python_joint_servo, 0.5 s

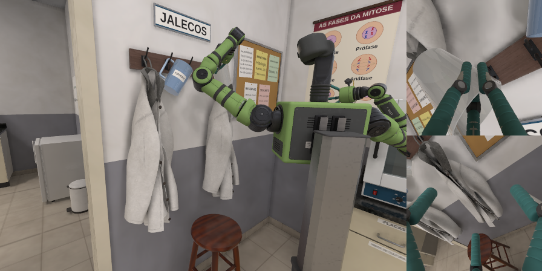R joints 33 61 20 139 -85 67 19, 405 -191 1497, 71 69 -16, 69 -72 -6, 102. L joints 155 60 -91 97 76 -115 39, 410 416 1641, 69 45 -57, -43 89 17, 11. Torso joints 942. Camera -709 376 1466, 98 9 -19, 9 -100 3
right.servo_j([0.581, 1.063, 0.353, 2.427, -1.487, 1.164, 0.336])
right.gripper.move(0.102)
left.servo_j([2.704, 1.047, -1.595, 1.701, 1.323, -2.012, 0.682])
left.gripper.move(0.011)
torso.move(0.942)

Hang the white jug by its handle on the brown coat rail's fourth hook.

right.servo_j([0.581, 1.063, 0.354, 2.427, -1.485, 1.165, 0.336])
left.servo_j([2.713, 0.997, -1.588, 1.589, 1.232, -2.007, 0.781])
left.gripper.move(0.001)
